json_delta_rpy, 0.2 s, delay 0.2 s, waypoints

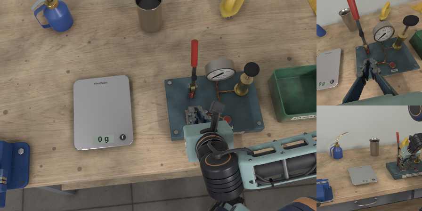R 189 387 118, 46 46 -76, 72 -69 2, 6. Camera -57 280 889, 25 24 -94, 63 -78 -3

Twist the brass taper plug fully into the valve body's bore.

{"arm": {"position": {"x": 0.5, "y": -0.1, "z": -9.2}, "rotation": {"roll": 0.2, "pitch": 0.7, "yaw": 0.0}, "grip": 0.12}}
